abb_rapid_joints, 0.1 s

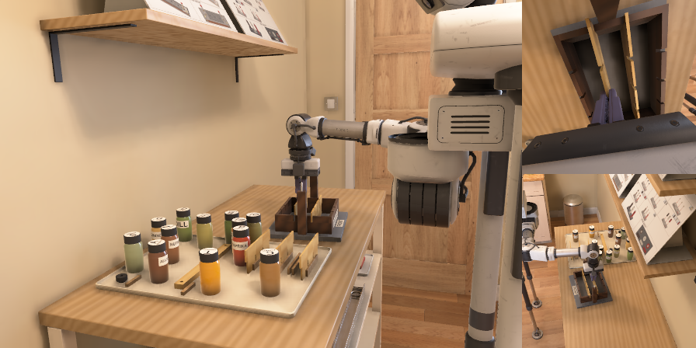R joints 95 99 -86 86 -82 95 -104, 589 -447 90, 0 0 -100, -100 -9 0, 3. Torso joints 625. Base. Camera 248 817 422, 34 -92 -19, -94 -34 -4
MoveAbsJ [95.5,98.6,-86.2,86.0,-81.7,94.6,-103.8], vmax, fine, tool0;
g_MoveTo 3.3;
Set_torso [624.6];
Set_base [0.0,0.0,0.0];

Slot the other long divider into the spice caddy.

MoveAbsJ [95.2,98.3,-86.5,85.8,-82.0,94.3,-103.8], vmax, fine, tool0;
g_MoveTo 0.3;
Set_base [0.0,0.1,0.0];
